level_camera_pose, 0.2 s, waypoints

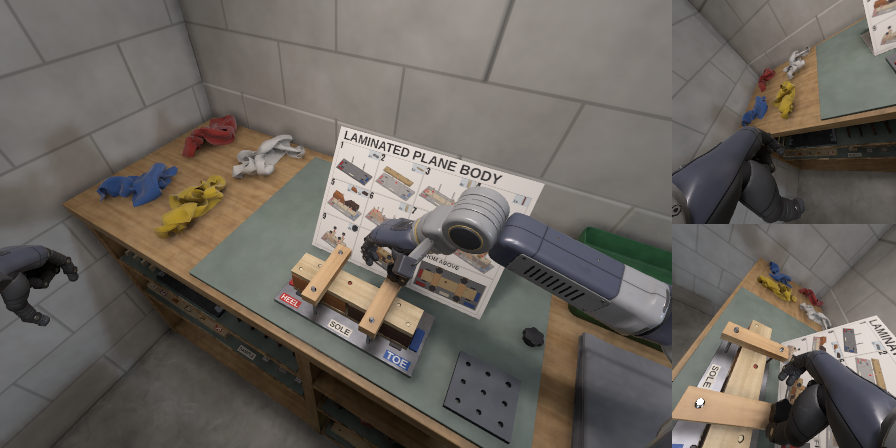R 94 503 366, 0 100 0, -67 0 74, 58, tips 12 6 124, 24 79 125, 6 79 125, -10 41 65, -21 39 59. L -459 458 279, 0 100 0, 0 0 -100, 44, tips 15 -6 124, 15 -87 125, 6 -44 74, -10 -40 66, -21 -39 59. Base. Head 0 46. Camera 642, 0 72 69, 100 0 0
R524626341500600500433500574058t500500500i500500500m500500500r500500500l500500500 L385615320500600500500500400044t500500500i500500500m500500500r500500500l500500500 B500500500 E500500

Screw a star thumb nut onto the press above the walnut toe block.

R517625341500600500433500574051t507507500 L385615320501600500500500400045 B499500500 E499501
